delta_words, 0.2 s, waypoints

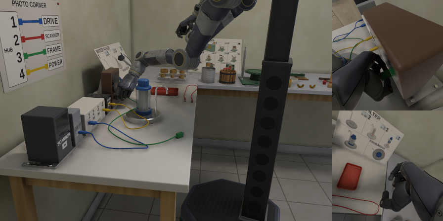R 114 125 1591, 0 100 0, -92 0 39, 17, tips 17 24 106, 17 70 107, 6 44 74, -10 40 66, -21 39 60. L -230 393 1267, -38 92 10, 24 -1 97, 7, tips 14 -32 106, 17 -64 109, 6 -45 63, -10 -43 55, -22 -42 50. Base. Camera 433, 1 33 94, 100 -2 0

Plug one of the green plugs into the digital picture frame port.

R right 0 close 1t500500500i500499500m500500499r501500500l499500500 L left 4 up 3 away 2 tipaway 0 open 4t500504501i500498499m500500500r500500500l500500500
